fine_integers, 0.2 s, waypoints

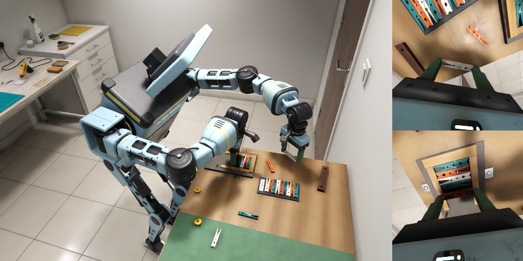R 461 62 45, -1 0 -100, 25 -97 0, 72. L 671 154 74, 0 -1 -100, -90 44 0, 72. Base. Camera 858 -768 913, -46 64 -62, 84 54 -6
46080,6160,4469,-31159,-3894,128,7225,67101,15426,7381,16571,-26655,73,7225,0,0,0

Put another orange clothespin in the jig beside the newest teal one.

46099,6061,4169,-31145,-3893,-7,6651,67094,15429,7372,16580,-26649,73,6642,4,-7,-1
